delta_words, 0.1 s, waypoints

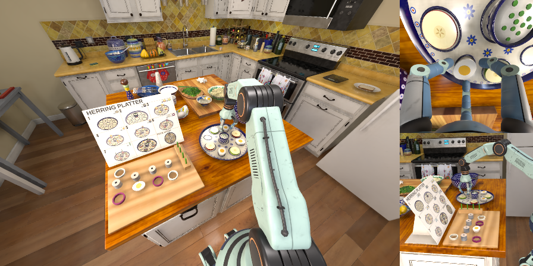R 167 580 658, 0 100 0, -99 0 13, 55, tips 0 -36 147, 31 18 147, -31 17 147. Base. Camera 616, 0 70 72, 100 0 0

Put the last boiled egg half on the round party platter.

R up 11 close 1t500500500i500500500m500500500 B500500500
